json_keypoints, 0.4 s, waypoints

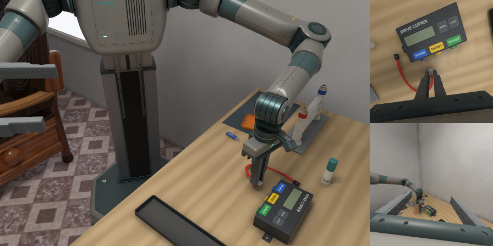R 691 -151 462, 4 100 -7, 99 -5 -15, 128. L 571 339 36, 0 0 -100, 45 -89 0, 13. Camera 1172 -12 728, -79 17 -59, 20 98 0
{"right": {"points": [686.6, -270.6, 470.1, 617.9, -147.5, 472.4, 764.1, -154.5, 450.8]}, "left": {"points": [570.9, 339.0, 156.3, 578.1, 324.2, 36.3, 563.3, 353.4, 36.3]}}

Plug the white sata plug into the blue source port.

{"right": {"points": [686.7, -270.7, 470.0, 618.0, -147.6, 472.2, 764.3, -154.5, 450.8]}, "left": {"points": [582.6, 359.3, 154.3, 589.6, 351.2, 34.4, 576.2, 366.7, 34.3]}}
